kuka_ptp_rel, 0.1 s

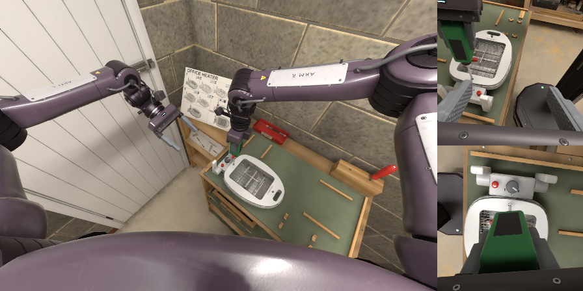R joints 107 11 -118 88 -66 17 99, 501 -34 232, 0 -1 -100, 92 -40 0, 42. L joints 91 53 -98 86 -71 55 14, 462 157 309, -35 -74 -57, -91 42 0, 91. Torso joints 929. Base. Head 5 54. Camera 129 8 741, 58 5 -81, 9 -100 0

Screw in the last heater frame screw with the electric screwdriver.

R: PTP_REL {A1 0.38, A2 0.01, A3 0.23, A4 0.09, A5 -0.42, A6 0.43, A7 -0.18}
R: GRIP(32.2)
L: PTP_REL {A1 -0.03, A2 0.21, A3 0.10, A4 0.28, A5 0.06, A6 -0.10, A7 0.10}
